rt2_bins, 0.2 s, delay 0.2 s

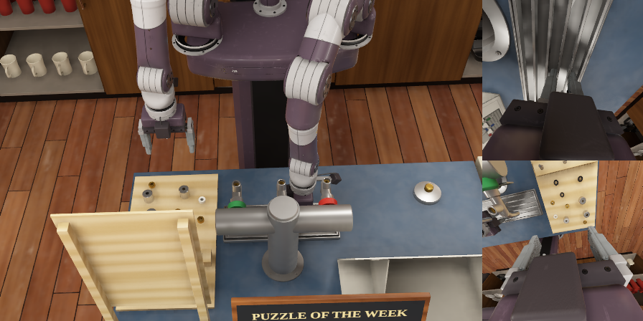R 322 -256 303, -1 0 -100, 0 -100 0, 94. L 326 69 10, 0 0 -100, -100 0 0, 24. Base. Camera 1235 -33 1326, -64 -4 -76, 0 100 -5

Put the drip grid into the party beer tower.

0 128 128 128 128 128 128 0 128 128 127 129 128 128 149 128 128 128
